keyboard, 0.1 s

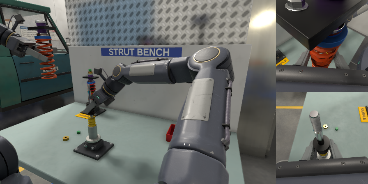R -206 255 659, -69 69 23, 31 0 95, 36. L -371 43 678, 83 53 17, 20 0 -98, 57. Base. Camera 455, 0 27 96, 100 1 0

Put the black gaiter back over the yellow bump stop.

R> f5 x3 L> x10
